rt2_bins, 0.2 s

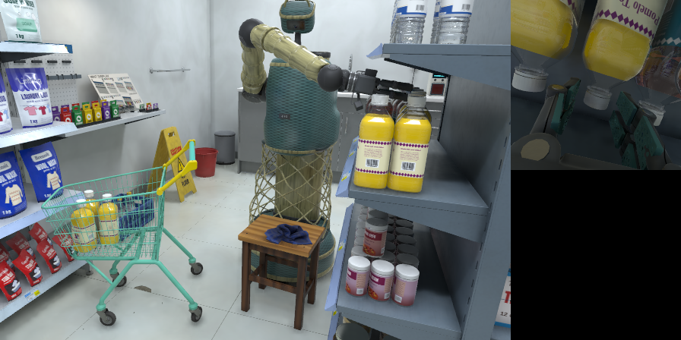R 700 558 1110, -13 98 -14, -99 -14 -2, 55. Base. Camera 1943 591 1195, -88 -38 -29, -40 92 2

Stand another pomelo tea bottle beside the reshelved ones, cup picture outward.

0 131 93 131 128 129 128 131 128 128 128
